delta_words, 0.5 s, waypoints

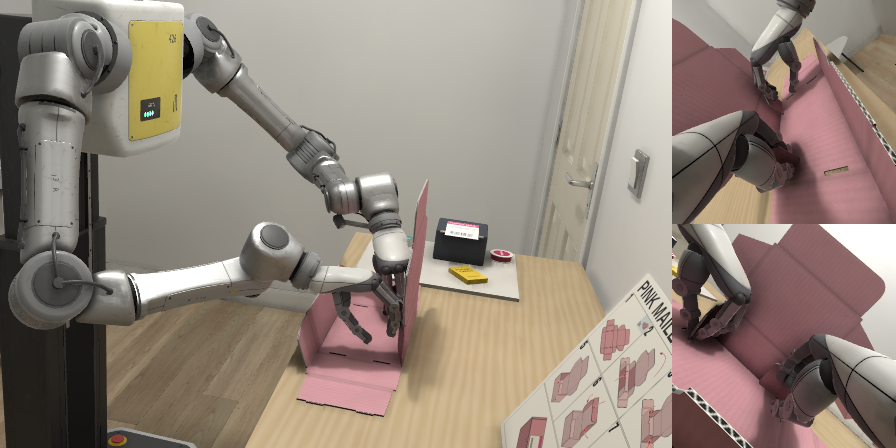R 117 514 1074, 49 86 -11, 87 -50 -1, 27, tips 15 29 134, 25 73 135, 6 71 135, -11 73 131. L 160 539 1235, 22 97 -7, -15 10 98, 0, tips 18 -45 132, 26 -59 136, 6 -58 135, -11 -57 131. Base. Camera 559, 3 30 95, 100 -9 0

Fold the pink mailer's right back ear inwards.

R left 18 up 31 near 10 tipaway 7 cw 1 tipleft 5 open 23t498489500i500511500m501518500r500511500 L right 2 down 13 away 4 tipaway 1 tipleft 1 open 1t502479492i496515494m500507497r500503499 B500500500
